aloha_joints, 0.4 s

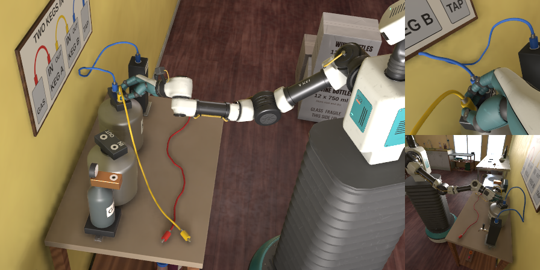R joints 43 14 59 -31 -42 113, 725 -441 1023, 87 7 -48, 11 -99 6, 12, tips 18 35 123, 24 63 126, 7 61 125, -10 43 56, -22 42 51. Torso joints 360. Base. Camera 918 954 2163, -25 -68 -69, -96 28 7
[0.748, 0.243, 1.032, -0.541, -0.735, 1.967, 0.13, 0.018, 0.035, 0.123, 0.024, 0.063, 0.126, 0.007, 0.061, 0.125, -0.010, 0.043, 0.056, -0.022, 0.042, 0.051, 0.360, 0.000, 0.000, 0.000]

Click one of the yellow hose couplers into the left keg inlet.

[0.751, 0.235, 0.991, -0.561, -0.719, 1.982, 0.00, 0.019, 0.061, 0.111, 0.022, 0.046, 0.119, 0.005, 0.047, 0.119, -0.010, 0.043, 0.056, -0.021, 0.041, 0.051, 0.360, 0.000, 0.000, 0.000]
